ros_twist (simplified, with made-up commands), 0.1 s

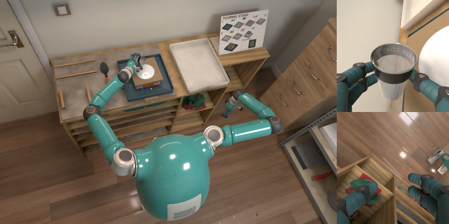R 303 -528 39, 1 1 -100, -71 70 0, 48, tips 0 -33 145, 12 32 146, -12 32 146. L 755 -22 182, 71 -61 -35, -50 -9 -86, 44, tips 0 31 145, 12 -30 146, -12 -30 147. Base. Camera -248 268 1476, 40 -25 -88, -31 -94 13

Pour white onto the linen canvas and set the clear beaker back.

right_twist: {linear: {x: 0.000, y: 0.000, z: 0.000}, angular: {x: 0.00, y: 0.00, z: 0.00}}
right_gripper: {position: 0.048}
right_thumb: {thumb_x: 0.000, thumb_y: 0.000, thumb_z: 0.000}
right_index: {index_x: 0.000, index_y: 0.000, index_z: 0.000}
right_middle: {middle_x: 0.000, middle_y: 0.000, middle_z: 0.000}
left_twist: {linear: {x: -0.011, y: 0.007, z: 0.010}, angular: {x: -0.93, y: 0.76, z: 0.44}}
left_gripper: {position: 0.029}
left_thumb: {thumb_x: 0.000, thumb_y: 0.000, thumb_z: 0.000}
left_index: {index_x: 0.000, index_y: 0.000, index_z: 0.000}
left_middle: {middle_x: 0.000, middle_y: 0.000, middle_z: 0.000}
cmd_vel: {linear: {x: 0.000, y: 0.000}, angular: {z: 0.00}}
